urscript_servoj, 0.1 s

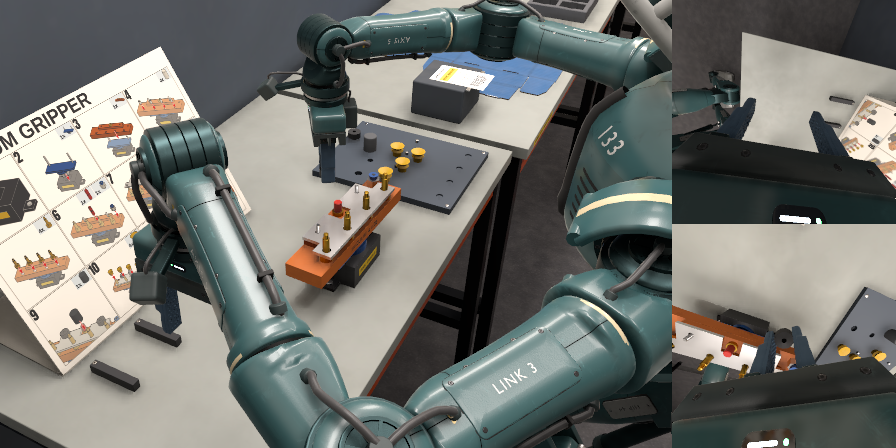R joints 89 18 -82 77 -93 97 -156, 523 -66 104, -1 0 -100, 55 -83 0, 24. L joints 90 67 -72 102 93 -108 -56, 435 362 171, 1 2 -100, 100 -2 1, 76. Torso joints 257. Base. Camera 76 758 699, 37 -71 -60, -89 -46 0
servoj([1.5479, 0.3205, -1.4311, 1.3382, -1.6161, 1.7010, -2.7157]) # right
rq_move(200) # right
servoj([1.5674, 1.1707, -1.2488, 1.7765, 1.6168, -1.8827, -0.9812]) # left
rq_move(79) # left
set_torso([0.257])
set_base([0.000, 0.000, 0.0000])

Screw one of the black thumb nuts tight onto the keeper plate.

servoj([1.5719, 0.2297, -1.4229, 1.3360, -1.5975, 1.7214, -2.7468]) # right
rq_move(255) # right
